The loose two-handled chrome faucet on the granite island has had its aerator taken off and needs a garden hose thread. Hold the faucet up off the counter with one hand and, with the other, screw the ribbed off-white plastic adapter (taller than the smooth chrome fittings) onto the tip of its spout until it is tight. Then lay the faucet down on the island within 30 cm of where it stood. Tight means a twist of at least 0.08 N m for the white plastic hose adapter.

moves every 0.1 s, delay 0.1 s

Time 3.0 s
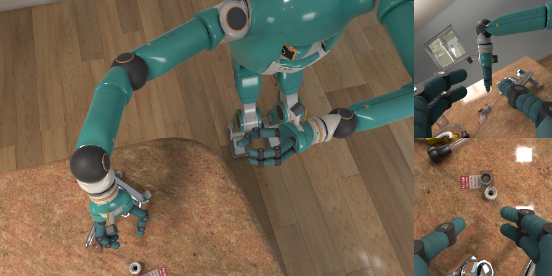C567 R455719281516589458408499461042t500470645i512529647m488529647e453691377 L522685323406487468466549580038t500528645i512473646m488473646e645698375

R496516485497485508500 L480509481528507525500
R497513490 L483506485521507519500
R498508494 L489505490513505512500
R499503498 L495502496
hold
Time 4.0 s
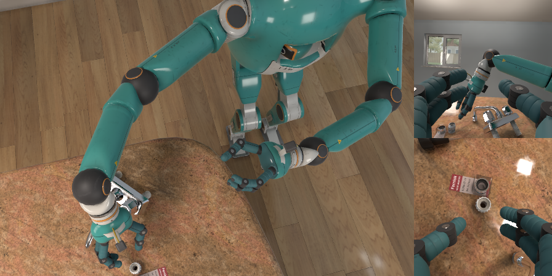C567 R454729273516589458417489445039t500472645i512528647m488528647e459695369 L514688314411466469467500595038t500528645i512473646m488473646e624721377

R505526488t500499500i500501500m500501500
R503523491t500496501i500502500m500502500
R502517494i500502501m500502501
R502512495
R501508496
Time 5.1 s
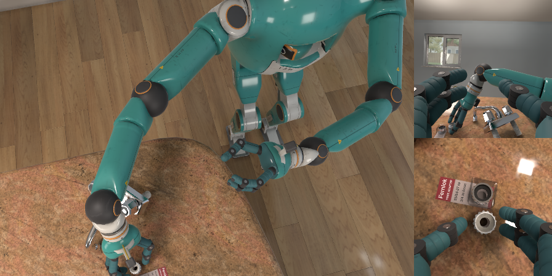C567 R457742267516589458417489446038t500472645i512527647m488527647e465700363 L514688314411466469467500594038t500528645i512473646m488473646e624721377

Rt500505500i500494500m500494500
Rt500504500i500494500m500494500
Rt500504500i500494500m500494500
Rt500504500i500494500m500494500
Rt500504500i500494500m500494500
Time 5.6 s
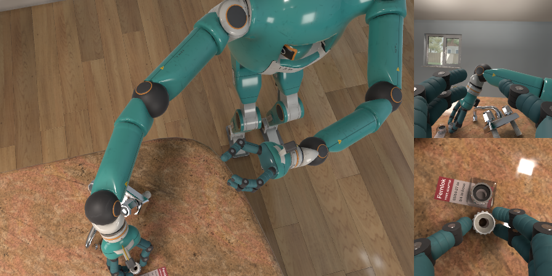C567 R457742267516589458417489445023t500479645i512519647m488519647e465700363 L514688314411466469467500595038t500528645i512473646m488473646e624721377

Rt500501500i500499500m500499500
Rt500506498i500495498m500495498
R501499500t500512495i500491496m500491496
R500494501t500517493i500487494m500487494
R500486502i500488495m500488495
R500476503m500488496
R501467505m500488496
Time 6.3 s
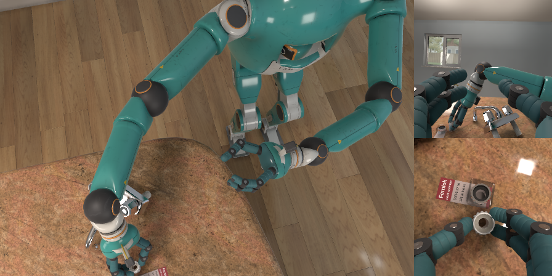C567 R457739267516589458417489446018t500481645i512516646m488516646e465699363 L514688314411466469467500595038t500528645i512473646m488473646e624721377

R504456509500500497500
R507449513500500494500
R510447517501501489500
R513449521502501484500
R516452524503501479500
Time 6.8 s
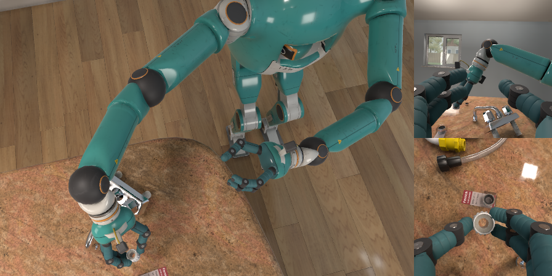C567 R460715273524588458416497446018t500481645i512516646m488516646e464689365 L514688314411466469467500595038t500528645i512473646m488473646e624721377

R519455527505501475500
R524460530507501473500
R527466531508501472500
R528472531509500472500
R530477530510498472500
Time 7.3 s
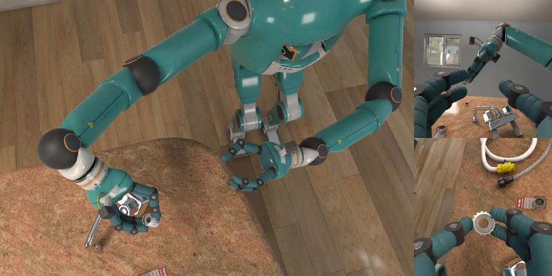C567 R472690288560572465423541451018t500481645i512516646m488516646e460684370 L514688314411466469467500595038t500528645i512473646m488473646e624721377

R534483530512497471500
R537489530512497473500e475517528
R537495527512496476500e477512530
R536500522510496481500e484515520
R529504514506497489500e490515513
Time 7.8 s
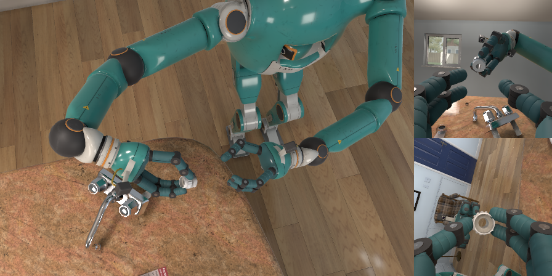C567 R491681305590540481456581462018t500481645i512516646m488516646e449691382 L514688314411466469467500595038t500528645i512473646m488473646e624721377

R520507508503499495500e493508510
R510503504e496502507 L500500500
Re499502502
R500499500500499499500
hold
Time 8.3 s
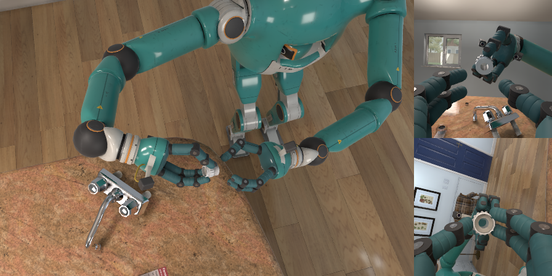C567 R500682310594531484465587466018t500481645i512516646m488516646e445695386 L514688314411466469467500595038t500528645i512473646m488473646e624721377

R500501499500500500500
L499498500
L495493500500500501500
L490488500500499501500
R499500500 L486488499
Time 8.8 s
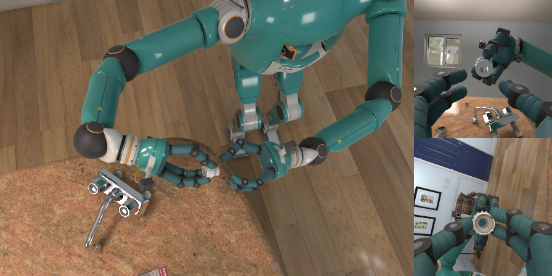C567 R500682309594531485466588466018t500481645i512516646m488516646e446696386 L513687314411465469467500594038t500528645i512473646m488473646e623721377

L485492497
L488495496
L491496497
hold
hold
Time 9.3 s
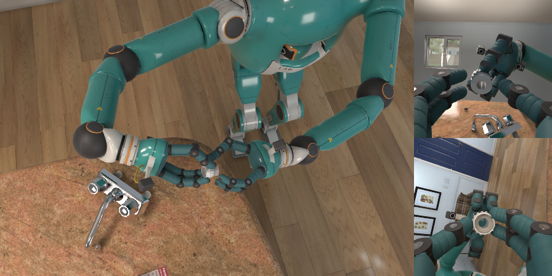C567 R500682309594531485466588466018t500481645i512516646m488516646e446696386 L507682312412465469467500594038t500528645i512473646m488473646e616716377

hold
L499501499t500496500i500504500m500504500
hold
Li500504500
Lt500496500i500504500m500504500
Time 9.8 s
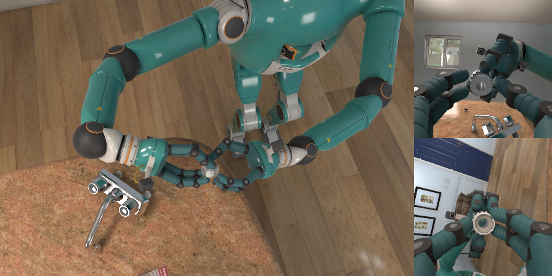C567 R500682309594531485466588466018t500481645i512516646m488516646e446696386 L506682312412465469467500594032t500525645i512476646m488476646e615716377

Lt500496500i500504500m500504500
Li500504500
Lt500496500i500504500m500504500
Lt500496500i500504500m500504500
Li500504500
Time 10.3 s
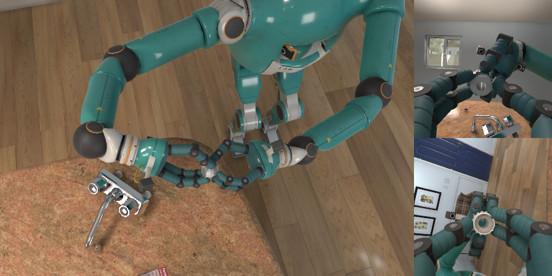C567 R500682309594531485466588466018t500481645i512516646m488516646e446696386 L506682312412465469466500594021t500519645i512481646m488481646e615716377

Lt500499500i500504500m500504500
Rt500512496i500492498m500490497 Li500500501m500499500
Rt500504499i500497499m500497499 Lt500495498i500503499m500503499
R499500500t500499500i500501500m500501500 Lt500490496i500506497m500506497
Rt500498500i500502500m500502500 Lt500487495i500509496m500509497
Rt500497500i500503500m500503500 Lm500509497
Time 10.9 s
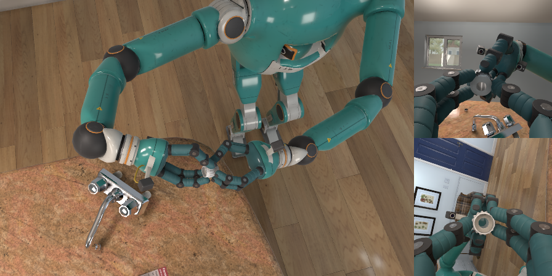C567 R500682309594531485466588466020t500480645i512517647m488517647e446696386 L506682312412465469466500594018t500517645i512483647m488483646e615716377

Rt500496500i500504500m500504500 Lt500489496i500509497
R499499500t500489500i500512500m500512500
R494498501t500492500
R487497503
R477495507 L501501501
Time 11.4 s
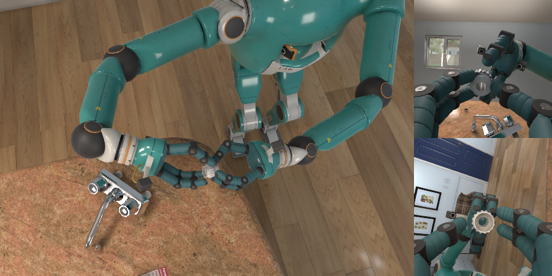C567 R498682309594531485466588466039t500470645i512526647m488527647e446695386 L506682312412465469466500594016t500516644i512484646m488483646e615716377

R469495509501501501500 L503502501
R469498511506507504500i500501500e493492515 L503502501
R474501512512514507500e490496519 L503502502
R477503512515517509500e491500519 L503502503
R481504511516520509500e491503519 L504503502501500500500
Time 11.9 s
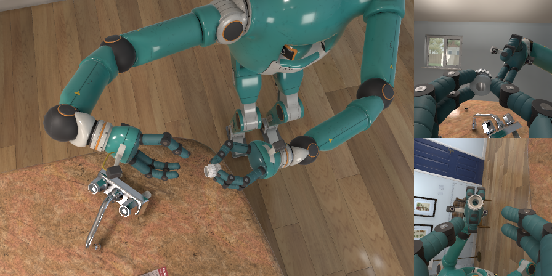C567 R483681314590538478458588479044t500469645i512530647m488530647e442693393 L508683313412465469466500594016t500516644i512484646m488483646e617717377

R485506511517523509500 L504504502502501501500
R486508511517526509500 L505506504503501501500
R486511511517530508500 L506510505505501502500
R488512511516534507500 L506512506507502503500
R490514510514536506500 L506516508510503504500
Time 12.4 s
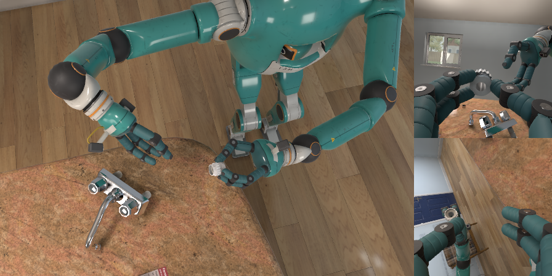C567 R473686320565562457446578530045t500469645i512530647m488530647e438697402 L510686315412465468468495594016t500516644i512484646m488483646e620721377

R491515509512537505500 L506520511513504504500
R492517508510538504500 L506524511515504505500e512519506
R493518508507539504500 L504526512517505506500e509521508
R493520507504539503500 L503527512517505507500e506523509
R493522505500540502500 L502526512516505507500
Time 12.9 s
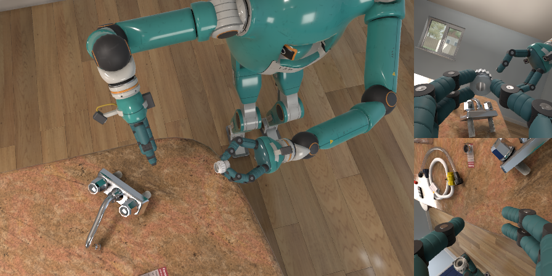C567 R467694325520577440478564574045t500469645i512530647m488530647e435701409 L513698320413466465476468592016t500516644i512484646m488483646e626732380

R494524503497540502500 L502525512515504506500
R495526502495538502500 L502521510513504505500
R494530499493537502500 L502518508511503504500
R494529496492530501500 L501514507509502503500
R494525495495518501500 L501512506507502503500
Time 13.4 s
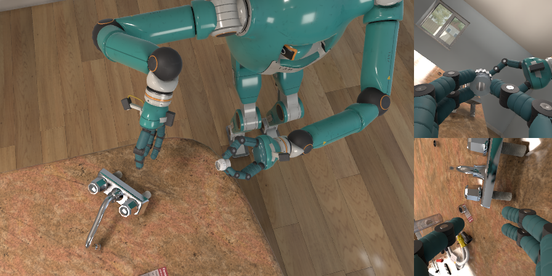C567 R462708326470573438529569567045t500469645i512530647m488530647e435699411 L514711326414466463488443581016t500516644i512484646m488483646e628743386

R496517496498507500500 L501510505505502503500
L501509504504501502500
R500501500 L501506503503501501500
hold
hold
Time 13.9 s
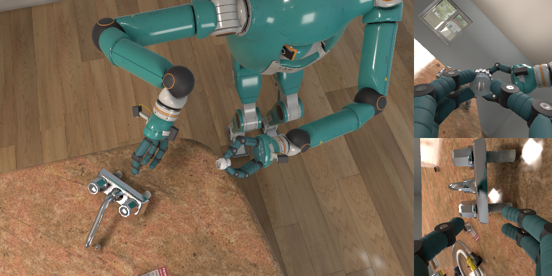C567 R460716325460570441539572558045t500469645i512530647m488530647e435698410 L515716328414466462493434575016t500516644i512484646m488483646e628748389

L500500500
hold
R497503497t500502500i500498500m500498500
R490510491500501500500t500507499i500495499m500494499
R484518485501501500500t500502500i500498500m500497500
R483524481t500508498i500493498m500493498
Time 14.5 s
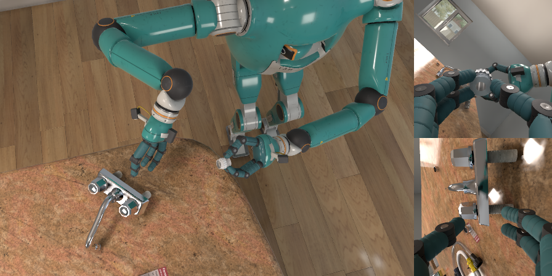C567 R458718323459570441539572557041t500471645i512529647m488529647e435698410 L515716328414466462493434575016t500516644i512484646m488483646e629747389

R484524480t500498500i500501500m500501500
R488520484
R491515488t500496501i500503501
R494510492500501500500e501493498
R496506495
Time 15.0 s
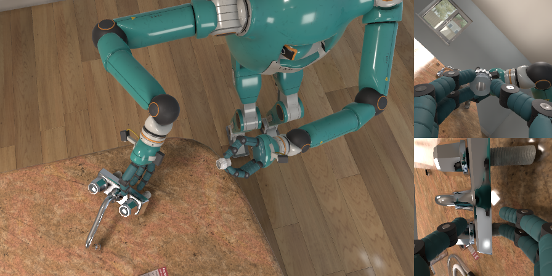C567 R451729314459570442539571558038t500472645i512528646m488527646e435698410 L515716328414466462493434575016t500516644i512484646m488483646e629747389

hold
hold
hold
R501500499t500503500i500497500m500497500
Rt500504500i500495500m500495500
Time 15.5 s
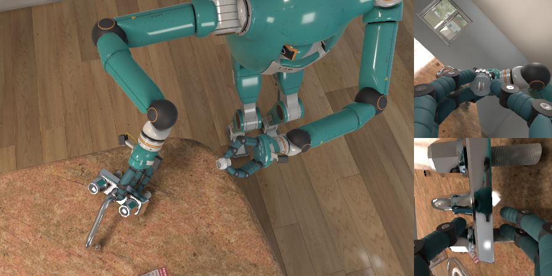C567 R450731313459570442540571558040t500471645i512528647m488527646e435697409 L515716328414466462493434575016t500516644i512484646m488483646e629747389

R500500499t500504500
Rt500504500i500495500m500495500
Rt500504500i500495500m500495500
Rt500504500i500495500
Rt500504500i500495500m500496500
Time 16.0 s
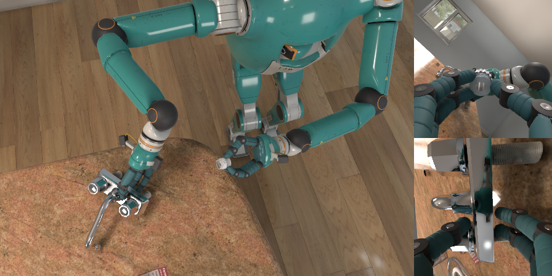C567 R450731312459570442540571558027t500477645i512521647m488521646e435696409 L515716328414466462493434575016t500516644i512484646m488483646e629747389

Rt500504500i500495500m500496500
R500497500t500504500i500495500m500496500
R500493500t500504500i500500499m500501500
R500487500t500504498i500495498m500495498
R501484500t500516493i500484494m500486494
R501484500t500525487i500474489m500476490
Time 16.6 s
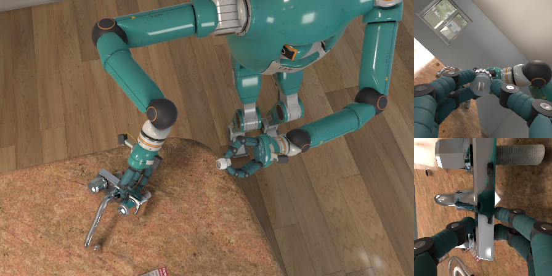C567 R450728312459570442540571558020t500483645i512520647m488519647e435696409 L515716328414466462493434575016t500516644i512484646m488483646e629747389

R501485500t500528485i500471487m500476490
R501490501t500528484i500471487
R501496501500499501500
Rt500525486i500477490m500480491 Li500510496
hold
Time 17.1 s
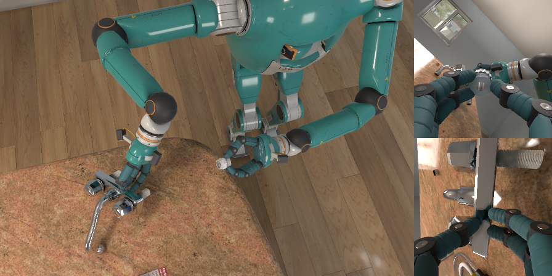C567 R450722312459570442540571558009t500488643i512514646m488512645e436695408 L515716328414466462493434575016t500516644i512484646m488483646e629747389

Rt500520490i500483493m500485493
R502498502t500507497i500494498m500495498
R503495505t500499500i500501500m500501500
R505491507t500498500i500502500m500503500
R506491507t500496500i500503500m500504500
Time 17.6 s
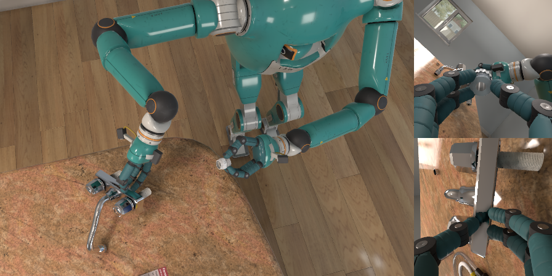C567 R451722313459570442539572558010t500487643i512515646m488512645e436696409 L515716328414466462493434575016t500516644i512484646m488483646e629747389

R503495505t500489501i500511500m500511501
Rt500487501i500512500m500513501
Rt500489501m500511501
Ri500506501m500507501
R500501501500501500500t500496501
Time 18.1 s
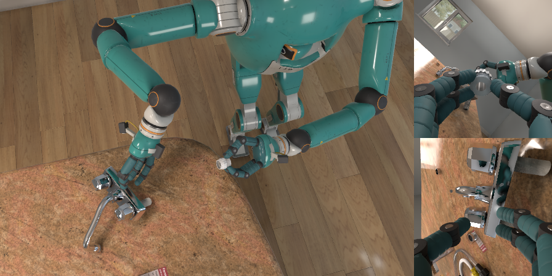C567 R452719315459570442539571558033t500475644i512525646m488524646e435696409 L515716328414466462493434575016t500516644i512484646m488483646e629747389

R497503508501504499500
R494507514501508499500
R488515513501514498500
R483521508501519498500
R484521500501513499500
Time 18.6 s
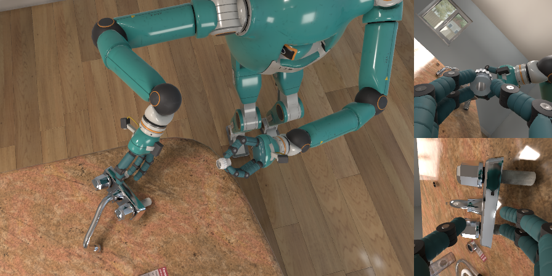C567 R449723320453571448548570553040t500471645i512528647m488527647e435697410 L515716328414466462493434575016t500516644i512484646m488483646e629747389

R487517494
R491513493
R494509495
R497504497
hold
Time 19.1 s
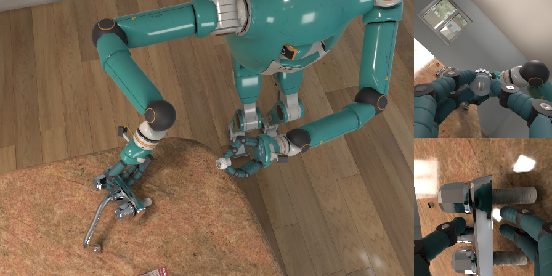C567 R442731318448572454554569548040t500471645i512528647m488527647e435696409 L515716328414466462493434575016t500516644i512484646m488483646e629747389

hold
R500500500t500504500i500495500m500496500
R499500499m500495500
Rt500504500i500495500m500495500
R500500500t500504500i500494500m500495500
Rt500504500i500495500m500495500
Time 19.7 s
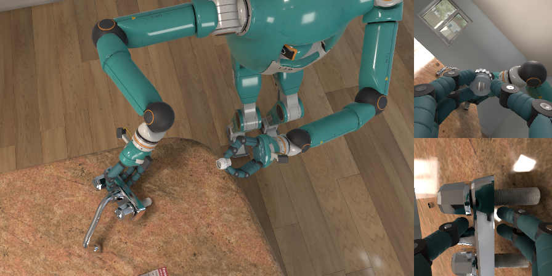C567 R442732318448572454554569548032t500475645i512524647m488523647e435697409 L515716328414466462493434575016t500516644i512484646m488483646e629747389

Rt500504500i500495500m500495500
Rt500504500i500494500m500495500
R501500500500501500500t500504500i500494500m500495500
R504500498500504500500t500504501i500499500m500500499
R509499495500507500500t500499500i500498499m500499499
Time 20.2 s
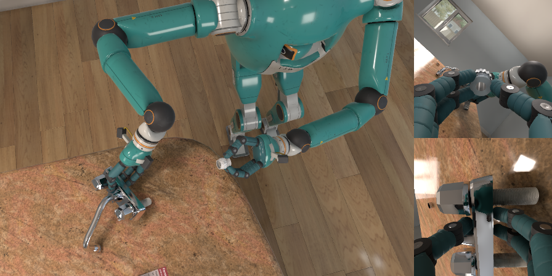C567 R442732318448572455554569548021t500480645i512518647m488518647e436696409 L515716328414466462493434575016t500516644i512484646m488483646e629747389

R515499493500510500500t500511495i500490496m500491496
R520500491500513500500t500523489i500481492m500481493
R522499488500516500500t500532482i500475488m500475489
R522499486500517500500t500528485i500478490m500478491e544446463
R520499485500516500500t500522490i500483493m500483494e545460466
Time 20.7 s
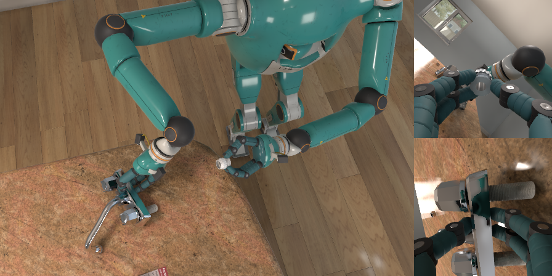C567 R450732314439572467563569535016t500482645i512514646m488515645e446676395 L515716328414466462493434575016t500516644i512484646m488483646e629747389

R518499486499514499500t500521490e541474470
R513500488499511499500t500522490m500482493
R509500491500508500500i500482492
R506500496t500523489m500481492
Rt500525487i500480491m500480491
